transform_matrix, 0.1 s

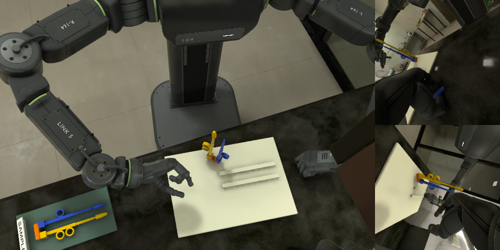R 542 -130 139, 63 62 -46, -69 73 4, 10, tips 13 23 104, 13 56 106, 5 36 62, -8 34 56, -18 33 50. L 508 224 -1, 19 -9 -98, 43 90 0, 5, tips 15 -27 90, 15 -52 91, 5 -37 63, -8 -34 56, -18 -33 50. Base. Camera 715 -152 898, -40 6 -91, 14 99 0
right matrix: -0.361 -0.685 0.633 0.542 -0.287 0.727 0.623 -0.130 -0.887 0.043 -0.460 0.139; gripper: 0.010; thumb: 0.013 0.023 0.104; index: 0.013 0.056 0.106; middle: 0.005 0.036 0.062; ring: -0.008 0.034 0.056; little: -0.018 0.033 0.050
left matrix: -0.883 0.431 0.188 0.508 0.422 0.902 -0.087 0.224 -0.207 0.003 -0.978 -0.001; gripper: 0.005; thumb: 0.015 -0.027 0.090; index: 0.015 -0.052 0.091; middle: 0.005 -0.037 0.063; ring: -0.008 -0.034 0.056; little: -0.018 -0.033 0.050
base: 0.000 0.000 0.000

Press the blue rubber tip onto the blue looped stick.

right matrix: -0.362 -0.685 0.632 0.542 -0.288 0.727 0.623 -0.130 -0.887 0.043 -0.460 0.139; gripper: 0.011; thumb: 0.012 0.024 0.104; index: 0.013 0.055 0.106; ring: -0.008 0.034 0.055
left matrix: -0.882 0.431 0.188 0.508 0.422 0.902 -0.087 0.225 -0.207 0.003 -0.978 -0.002; gripper: 0.002; index: 0.015 -0.047 0.091; middle: 0.005 -0.036 0.062
